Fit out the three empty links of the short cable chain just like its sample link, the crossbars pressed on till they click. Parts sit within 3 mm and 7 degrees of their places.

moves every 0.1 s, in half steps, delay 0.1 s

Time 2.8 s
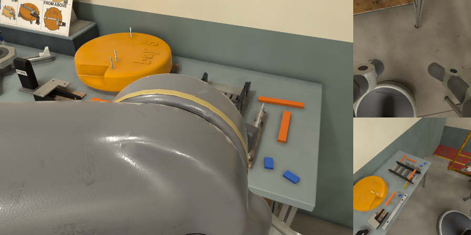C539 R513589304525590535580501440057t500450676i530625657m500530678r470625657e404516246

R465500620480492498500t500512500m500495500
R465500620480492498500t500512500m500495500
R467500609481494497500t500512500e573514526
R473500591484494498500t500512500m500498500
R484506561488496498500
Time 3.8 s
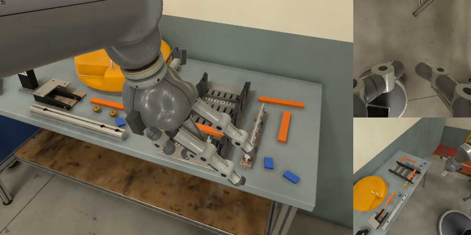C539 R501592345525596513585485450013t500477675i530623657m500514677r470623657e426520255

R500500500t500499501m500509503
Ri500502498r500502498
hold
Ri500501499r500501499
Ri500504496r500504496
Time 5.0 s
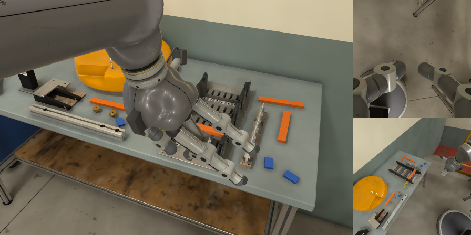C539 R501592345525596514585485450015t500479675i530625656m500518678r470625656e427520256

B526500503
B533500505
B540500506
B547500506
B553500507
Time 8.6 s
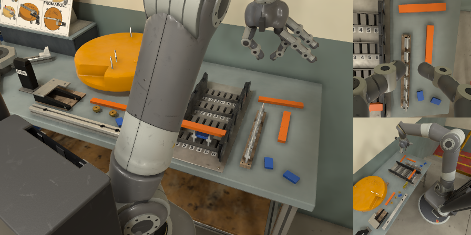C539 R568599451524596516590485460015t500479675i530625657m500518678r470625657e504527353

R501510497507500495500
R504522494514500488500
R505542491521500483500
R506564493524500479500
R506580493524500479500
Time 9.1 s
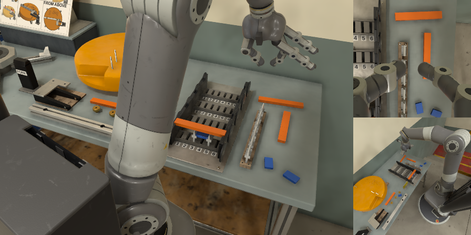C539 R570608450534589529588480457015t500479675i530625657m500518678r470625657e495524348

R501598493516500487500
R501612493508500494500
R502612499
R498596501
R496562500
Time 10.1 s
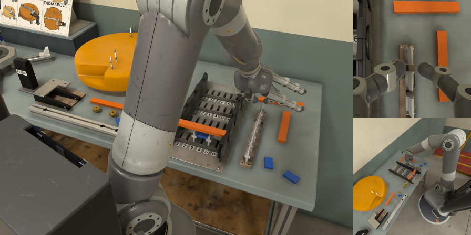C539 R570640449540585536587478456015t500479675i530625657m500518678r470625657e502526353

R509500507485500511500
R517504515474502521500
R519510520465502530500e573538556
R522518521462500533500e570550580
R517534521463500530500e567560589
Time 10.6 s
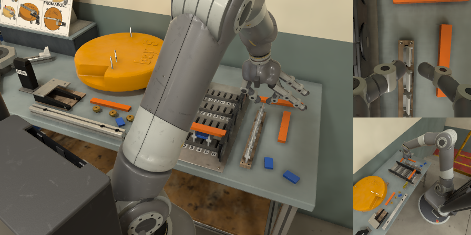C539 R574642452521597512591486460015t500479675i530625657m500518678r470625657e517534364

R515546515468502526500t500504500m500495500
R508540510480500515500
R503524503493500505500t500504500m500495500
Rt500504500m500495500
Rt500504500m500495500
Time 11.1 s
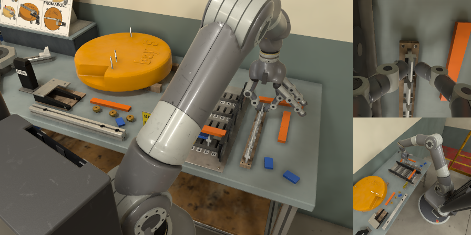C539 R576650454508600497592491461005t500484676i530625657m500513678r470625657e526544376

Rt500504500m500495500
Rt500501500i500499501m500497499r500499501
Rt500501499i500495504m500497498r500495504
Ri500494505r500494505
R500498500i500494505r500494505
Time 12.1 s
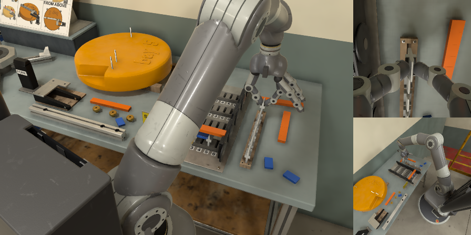C539 R575641454508600497592491461003t500485675i530615664m500511678r470615664e524542375

R435432488
R409460483
R393484481
R386496480
R386502480
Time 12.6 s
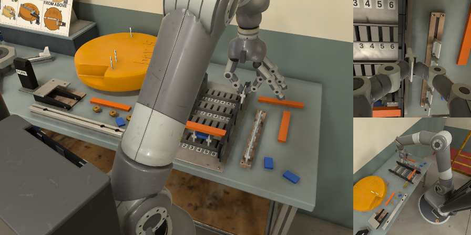C539 R553629450509600497592491461003t500485675i530615665m500511678r470615665e510532367

R389514478
R399532481
R423554486
R451566492
R479554496
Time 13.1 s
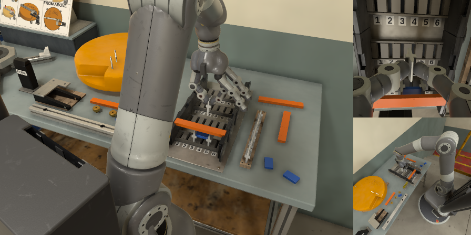C539 R526640445509600497592491461003t500485675i530615665m500511678r470615665e498527362

R493530499
R499510498
R500502500
R500500500
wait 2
R500504500499500498500e510504503
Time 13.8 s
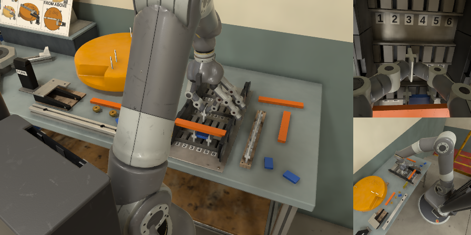C539 R525644445508600497592491461003t500485675i530615665m500511678r470615665e499528363

R498510501
R498510501499500498500
R498508501
R500510500
R500512500
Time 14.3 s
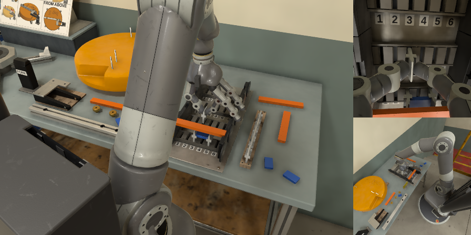C539 R525646445509599496592490461003t500485675i530615665m500511678r470615665e500529364

R500512500
R500510500m500498500
Rt500501500m500499500
Rt500499500m500501500
Rt500497500m500502500
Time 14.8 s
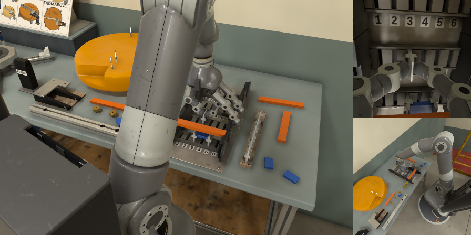C539 R525649445509599496592490461004t500484676i530615665m500511678r470615665e501529365

Rt500496500m500504500
hold
Rt500499500i500505497m500504500r500505497
Ri500507495r500507495
Ri500506495r500506495
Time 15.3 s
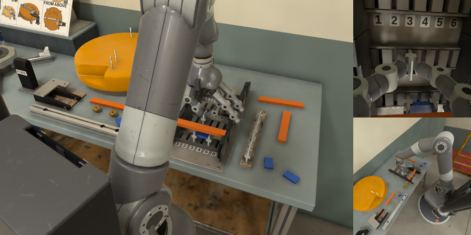C539 R525649445509599496592490461012t500481676i530619662m500516678r470619662e501529365

Ri500504496r500504496
Ri500504496r500504496
Ri500503497r500503497
hold
R500498500
R500488500i500503497r500503497
R500474500
R501452497i500503497r500503497
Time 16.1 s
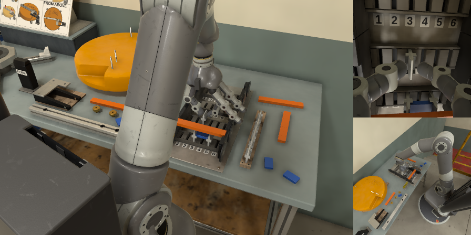C539 R525647445509599496592490461013t500481676i530618663m500517678r470618663e500528364

R504438494i500503497r500503497
R511448478501500497500
R522470459504500494500t500498500i500505496m500501499r500505496
R536486431509500490500
R547496409512500487500i500506495m500501500r500506495
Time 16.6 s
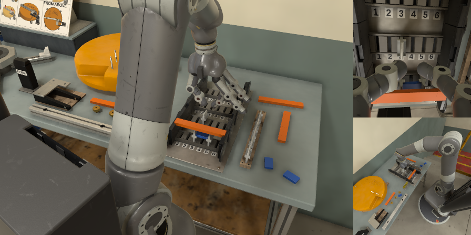C539 R527635440512599498591488461013t500481676i530616664m500517678r470616664e493525356

R551500399514500486500i500505496r500505496
R553500398514500486500i500504496r500504496
R554500400514500486500
R549500404514500486500
R542502418510500487500
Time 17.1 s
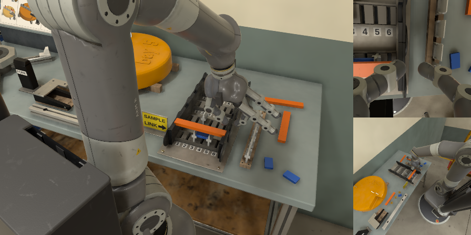C539 R542635414525596511590482459016t500479676i530623658m500518678r470623658e472522337

R532504437507500491500
R519514466502500495500
R507518486
R503512497499500498500
hold
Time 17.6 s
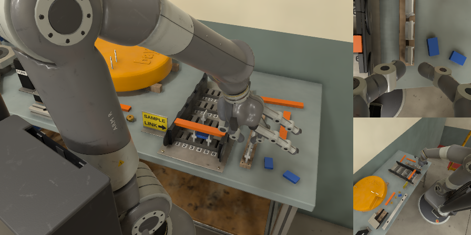C539 R549638400531593517588478459016t500479676i530624657m500518678r470624657e464524331

hold
hold
R502504504495502504500
R506508504491502510500
R515522511482500520500
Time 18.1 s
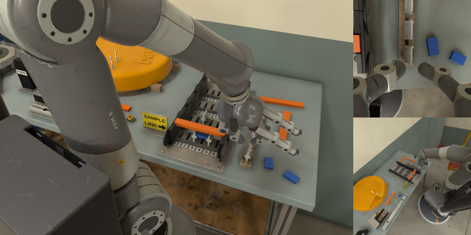C539 R549638400531594516588478459016t500479676i530624657m500518678r470624657e465523332

R521534513475500530500
R521542513475502528500
R515542509482502520500t500503500m500497500
R506530504491500510500t500505500m500495500
R503516501m500495500
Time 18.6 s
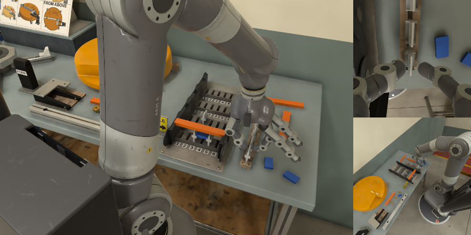C539 R553648403508600497591491461013t500480676i530624657m500517678r470624657e491524347

R500506500500500500500t500505500m500495500
Rt500505500m500495500
Rt500505500m500495500
Rt500501500m500497499
Rt500501499i500496504m500496498r500496504
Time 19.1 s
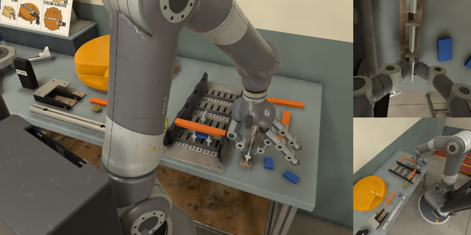C539 R553650403508600497592491461003t500486676i530624657m500512679r470624657e491524347

R500500500i500494505r500494505
R500498500i500493506m500497498r500493506
R500488500i500496503r500496503
R500474500i500496503r500496503
R500442500
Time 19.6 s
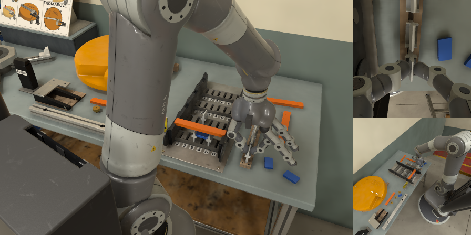C539 R553648403508600497592491461003t500485676i530618663m500511678r470618663e490523346

R499414503
R491416521
R479438543
R467468576
R453490601
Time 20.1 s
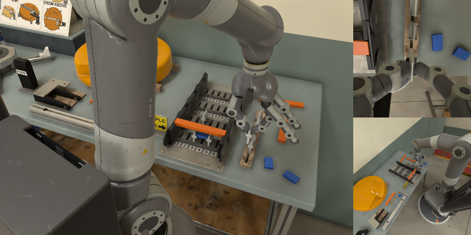C539 R550629409508600497591491460003t500485676i530615664m500511678r470615664e485523344

R448508615
R448520615
R456544594
R467570568
R483564537
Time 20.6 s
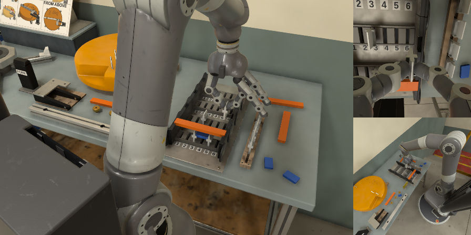C539 R537636437508600495591491461003t500485676i530615664m500511678r470615664e497527359

R495542513
R500520500
hold
hold
hold
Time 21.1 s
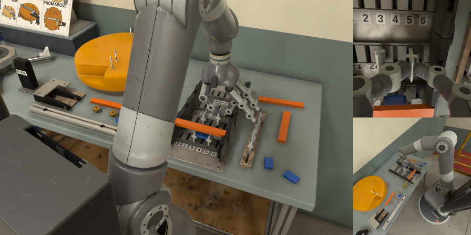C539 R536644441508600496592491461003t500485676i530615665m500511678r470615665e499528362

R499504498501500502500
R500510500502500504500
R500510500
R500508500
R497508499
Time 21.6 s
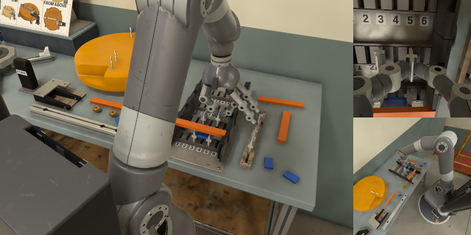C539 R536646441506600497592493461003t500485676i530615665m500511678r470615665e500528363

R500512500
R500512500
R500510500m500498499
R500506500t500501500m500499500
Rt500499500m500501500
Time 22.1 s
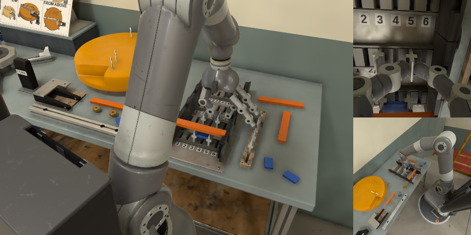C539 R536649441506600497592493461003t500485676i530615665m500512678r470615665e501529364

Rt500497500m500502500
Rt500496500m500503500
Rm500503500
Ri500504497m500503500r500504497
Ri500507495r500507495
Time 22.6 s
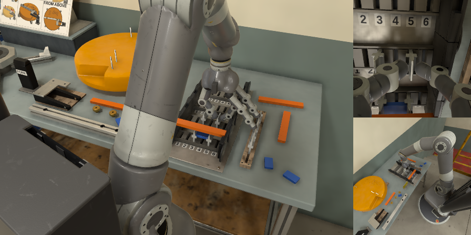C539 R536649441506600497592493461010t500482676i530615664m500515678r470615664e501529364

Ri500507495r500507495
Rm500502500
hold
Ri500502498r500502498
hold
R500498500m500502501
R500492500i500501499r500501499
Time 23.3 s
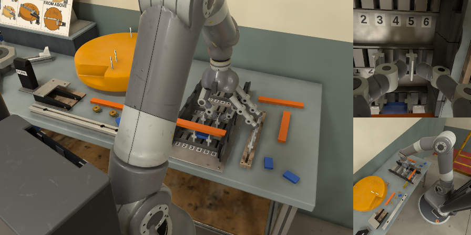C539 R536649441506600497592493461011t500481676i530621660m500516678r470621660e501529364

R500480500m500503501
R500462500i500502498m500501500r500502498
R500450500i500505496r500505496
R499458498m500499500
R500474500m500499500
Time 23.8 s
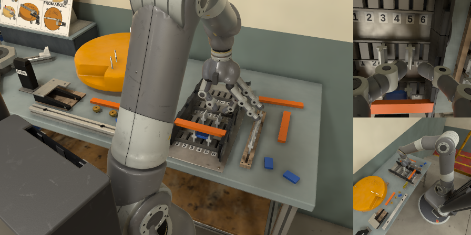C539 R536639440507600497592493461013t500481676i530623659m500518678r470623659e497527360

hold
R500498500
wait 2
Rt500496501m500504501
Rt500479506m500521505
Rt500457507m500545506
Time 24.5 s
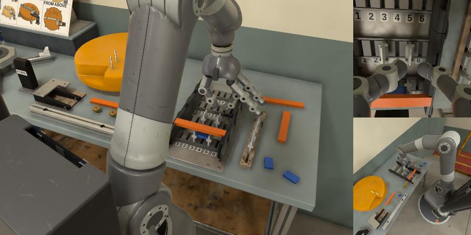C539 R536638441506600497592493461017t500479677i530625657m500519679r470625657e497527360

Rt500439501m500556501
Rt500446495m500552494
hold
Rt500483494
Rt500492496
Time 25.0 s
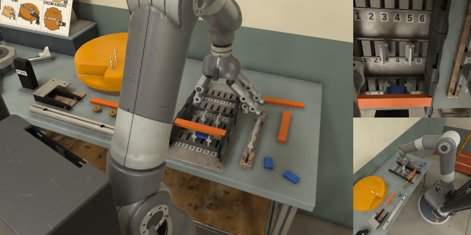C539 R536638441506600497592493461152t500413678i530625657m500588679r470625657e497527360

Rt500496498
R502492499t500506499m500492500
R503480497500498500500t500511500m500488500
R512472482501488497500t500511500m500489500
R528474458503476492500t500509499m500490499
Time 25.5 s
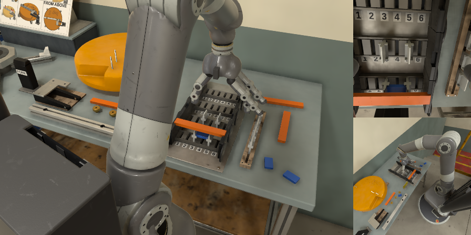C539 R536635440507600497592493462139t500417677i530625657m500580679r470625657e495526357

R545480432504462488500t500507499m500489499
R559490413504450483500t500506500m500489500
R567498401502446480500t500506500m500488500
R570500398500444478500t500507500m500487500
R570500398499444477500t500508500m500488500
